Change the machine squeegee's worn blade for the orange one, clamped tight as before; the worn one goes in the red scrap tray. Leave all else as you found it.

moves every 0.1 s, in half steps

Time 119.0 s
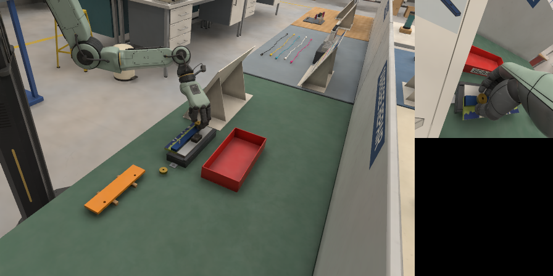C536 R508662503501600500553500415030t519531649i530580650m508581650r487548579e403606518

R500500500499506502500
hold
hold
Rt500502500i500499500m500499500
R500500500502498501500t500506500i500496500m500495500
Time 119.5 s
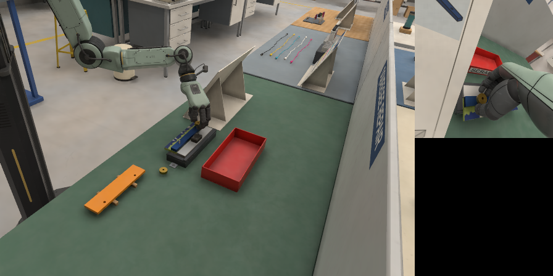C536 R508662502500600500548500412030t519532649i530580650m508581650r487548579e404605519

R500500500502496501500
Rt500505500i500496500m500495500
R500500500498496499500t500500499i500496500m500495500
R500500500498490499500i500496500m500499500
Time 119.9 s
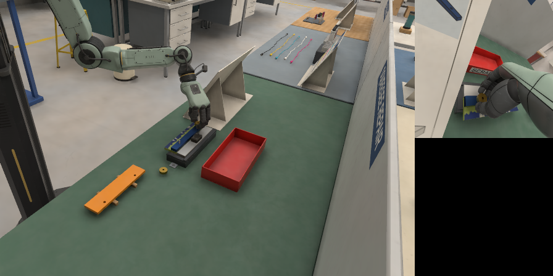C536 R508662503500600500550500414022t520535649i531576650m508576650r487548579e403606518

R500500500500478500500t500504499i500500499
R500500500500468500500t500509499i500499500m500498499r500501499
R500500500500454500500t501512498i499498499m500496498r500500496
R498500499500442500500t500512497i499496499
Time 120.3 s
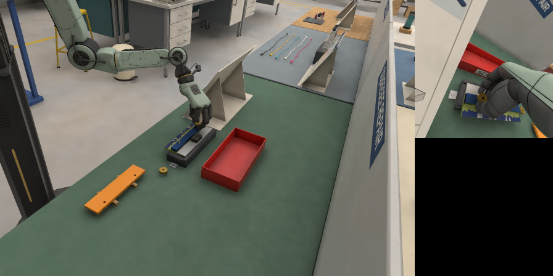C536 R508662503500600500570500429021t520536649i531576650m508576650r487549578e398607517

R501500498500440500500m500495498r500500496
R501500498501442498500r500500497
R501500498501444498500r500500497
R501500498501446498500r500501497
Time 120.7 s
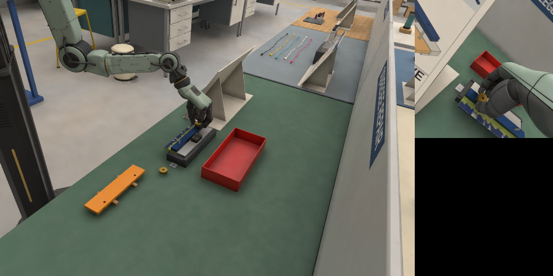C536 R508662503500600500592500462020t520537649i530576650m508576650r487548574e393608514

R500500500502446501500r500501497
R500500500502446501500
R503500499501446498500r500501497
R503498499501446498500
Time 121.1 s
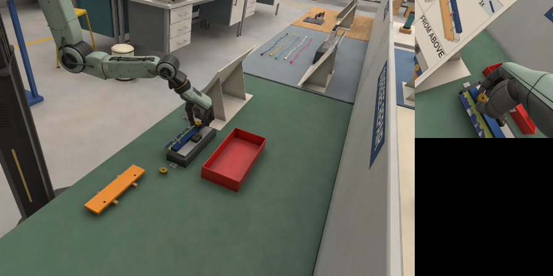C536 R508662503500600500600500503020t520537649i530576650m508576650r487549571e394608512

R500498500502446501500
R502500501502442501500r500501498
R503500499500438500500
R503498499500434500500
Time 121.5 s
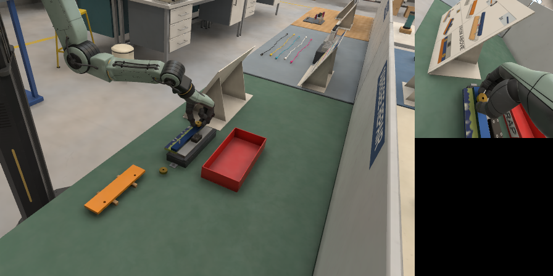C536 R508662502500600500589500546020t520536649i530575650m508575650r487551568e402606507

R502500501502430501500
R502500501501426503500
R502500501499422502500
R502500501501418503500
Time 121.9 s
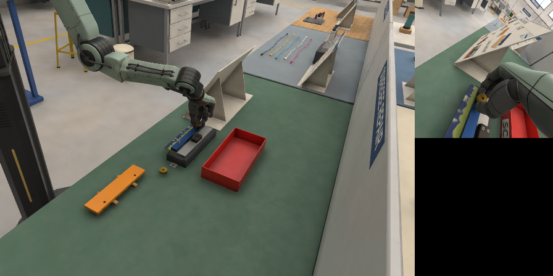C536 R508662502501600499545500589020t520536649i530575650m508575650r487551567e418599500

R502498501501420503500
R502500501499424502500
R501500503499432502500
R499498502499438502500
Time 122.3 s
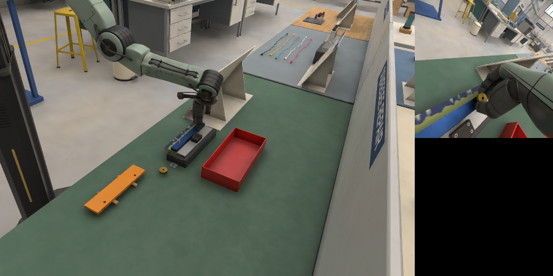C536 R508662502501600500494500600020t520536649i530575650m508575650r487551567e436586496

R499500502499444502500
R501500503499452502500
R499498502499466502500
R499498502499484502500
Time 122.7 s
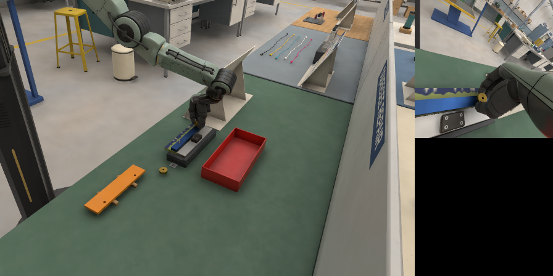C536 R508662502501600501454500589020t520536649i530575650m508575650r487551567e449574496

hold
hold
R499500502499502502500t499509498r500501500
R499500502499506502500t499504499i500499499m500498499
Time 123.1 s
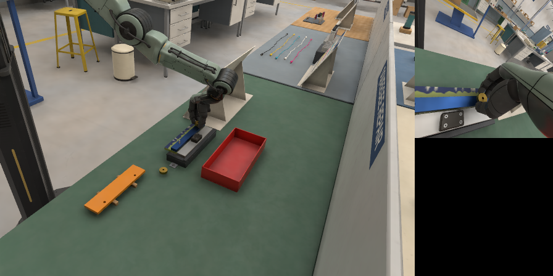C536 R508662502500600500453500588020t520536649i530575650m508575650r487551567e450572496

R499500502500518500500t501500500i500501500m500501500r500499500
R499500502500532500500t500499500r500499500
R499500502500546500500i500501500m500501500
R497500501500554500500t501500500i500501500m500502500
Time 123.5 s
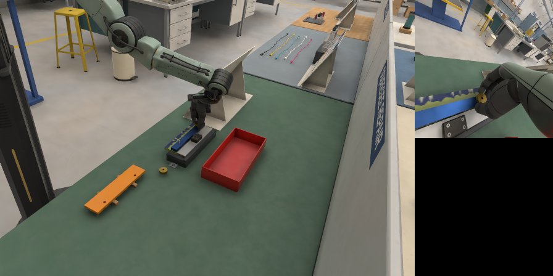C536 R509662503500600500475500597023t520534649i530577650m509576650r487551567e442581496

R498500499500562500500t501499500i500503500m500503500
R498502499500568500500t501498499m500503500
R498502499501574498500t501498499
R499502502499578497500t500498500m500502500r500499502
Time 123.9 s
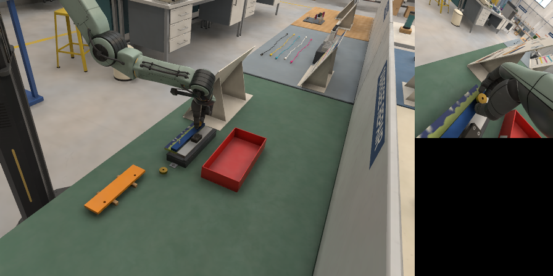C536 R508662502499600500526500597028t521532648i530579650m509579650r487551567e425594498

R499502502498582499500t499499500i500501500r500499506
R498500499500580500500r500497508
R498500499501576498500r500498508
R500502500499570497500r500499506
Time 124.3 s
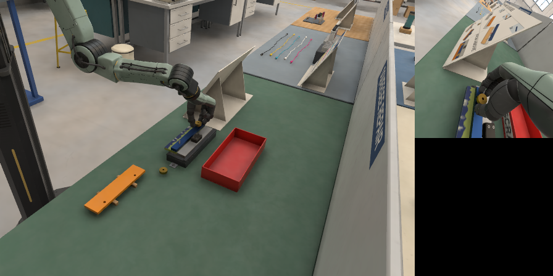C536 R508661503499600501577500564030t520531648i530580650m509581650r487548575e407604505

R500502500498566499500r500501504
R501500498498564499500
R502500501499560497500
R502500501499556497500r500500501
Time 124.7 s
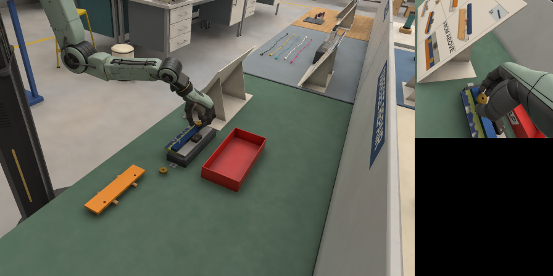C536 R508662503500600501598500521030t520531648i530580650m509581650r487549579e396607510

R501500498498554499500
R500500500497554501500
R500500500498554499500
R500502500498554499500
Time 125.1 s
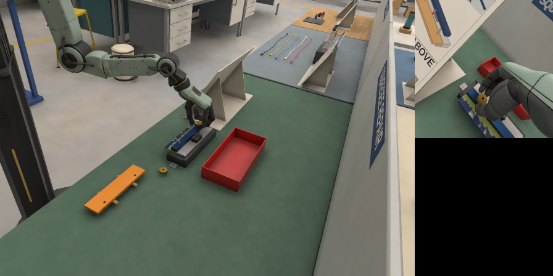C536 R508661503500600501599501484030t520531648i530580650m509581650r487549580e392608513

R500502500497554501500
R502500501497554501500
R502500501500556500500
R500500500500560500500
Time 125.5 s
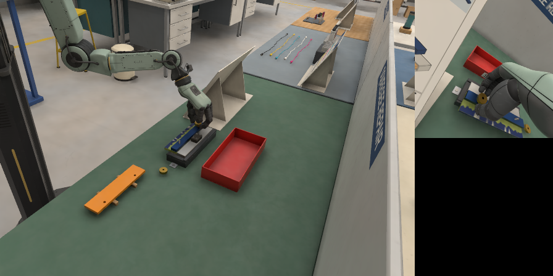C536 R508662503500600501580500440030t520531648i530580650m509581650r487549580e395608516

R500500500497562501500
R502500501497552501500
R502500501499538502500
R500500500499520502500
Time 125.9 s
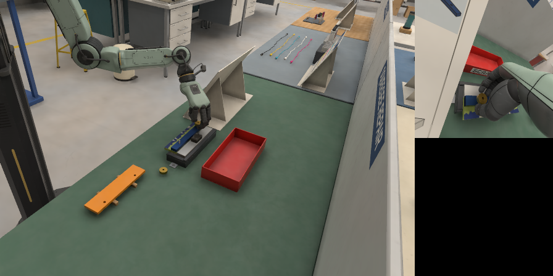C536 R508662503501600500550500414030t520531648i530580650m509581650r487549580e403606518

hold
hold
Rt500501500m500498500
R500500500t500504500i500496500m500495500
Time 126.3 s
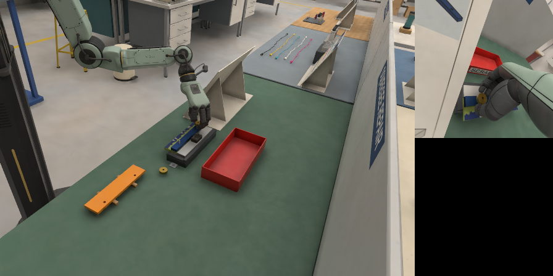C536 R508662503500600500548500412030t520531648i530580650m509581650r487549580e404605519

R500500500502498501500
R500500500502496501500t500504500m500495500
R500500500500494500500t500504500i500496500m499500500
R500500500498490499500t500499500
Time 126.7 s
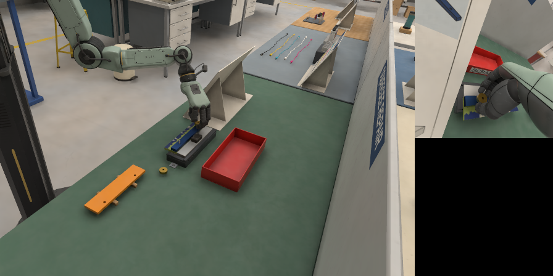C536 R508662503500600500551500414023t520535649i531576650m508576650r487549580e403606518

R500500500500480500500t499500500i500501500m500499500
R500500500500468500500t500504499i500500499m500497499r500500499
R498500499500454500500t500508498i500498499m500495498r500500496
R498500499500444500500t501511497i499496499m500494498
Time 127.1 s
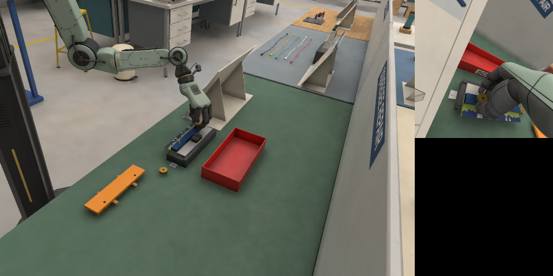C536 R508662503500600500566500425022t520535649i531576649m508576650r487549579e398607517

R500498500501440498500r500500496
R500498500501442498500t500508498r500500497
R501498498501444498500t499508498r500500497
R500498500501446498500i500496499r500500497
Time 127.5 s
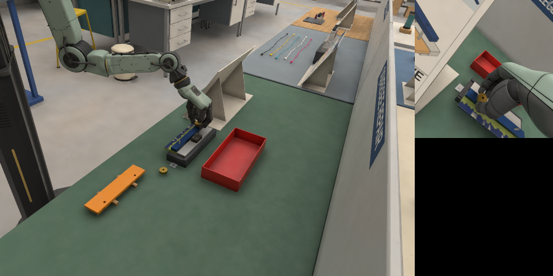C536 R508662502500600500592500462020t521536648i530576649m508575650r487549574e393608514

R500498500500448500500r500501497
R500498500500446500500
R500500500500446500500r500501497
R500500500502446501500
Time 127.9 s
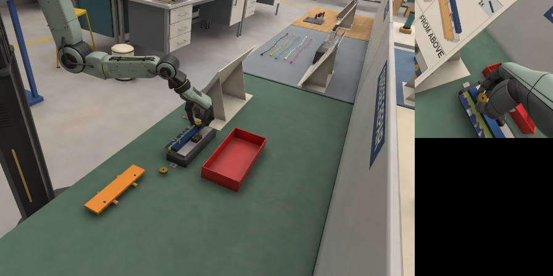C536 R508662502500600499600500508020t520536648i531575649m508575650r487550571e394608512

R500498500502444501500r500501497
R500500500500442500500
R500500500500438500500
R500498500502434501500
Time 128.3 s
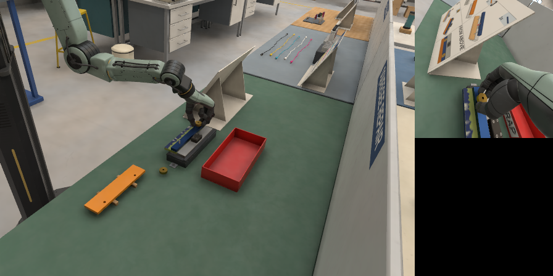C536 R508662502500600499589500546019t520536648i531575649m508575650r487551568e402606507

R500500500502432501500
R500500500499428502500
R500500500499422502500
R500500500501420503500
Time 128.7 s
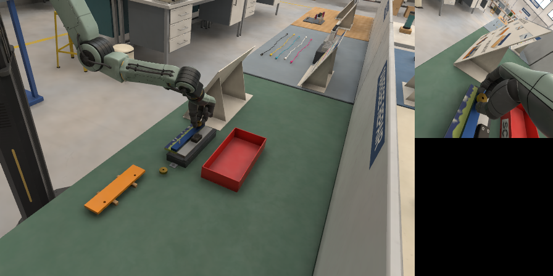C536 R508662502501600499552500585020t520536648i531575649m508575650r487551568e417599501

R500498500501420503500
R500498500499424502500
R500500500499430502500
R499500502499438502500
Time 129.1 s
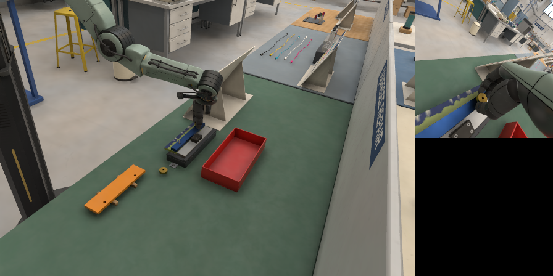C536 R508662502501600500495500600019t520536648i531575649m508575650r487551568e436586496

R499498502499446502500
R499496502499460502500
R499494502496474503500
R499494502497482501500
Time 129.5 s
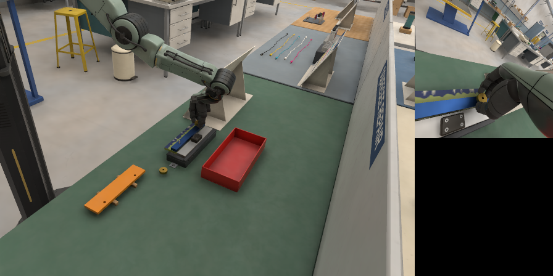C536 R509661502500600501458500591019t520536648i531575649m508575650r487551568e447576496

R499494502499488502500
R498498499499494502500
hold
hold
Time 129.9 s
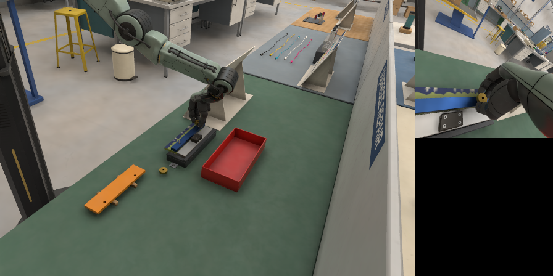C536 R508660502500600500453500588020t520536648i531575649m508575650r487551568e449573497

hold
R500488500500506500500
R500478500498512499500
R496478498497516496500
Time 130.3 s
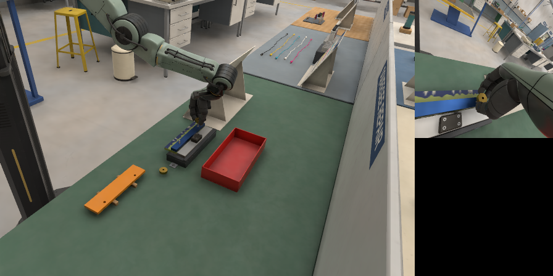C536 R509657502501600499458501591020t520536648i531575649m508575650r487551568e446577497

R491480496499516493500
R487480494498516490500
R484484488497520487500
R477488482498522486500
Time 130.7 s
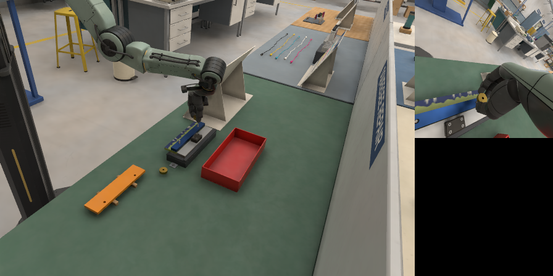C536 R506653500509600497472505596020t520536648i531575649m508575650r487551568e434588498

R474490481499522484500
R469490476498524481500
R462494468500528478500
R456496463501532476500
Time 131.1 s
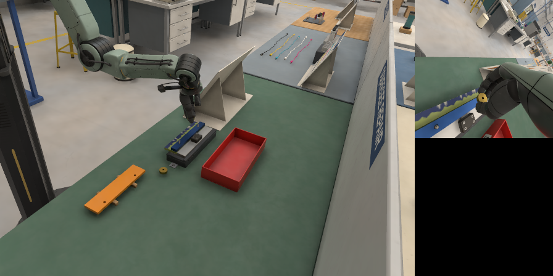C536 R499651494524597493493509599020t520536648i531575649m508575650r487551568e416599499

R450496460502536477500
R441496449506542474500
R431498437511550474500
R423500431517554484500
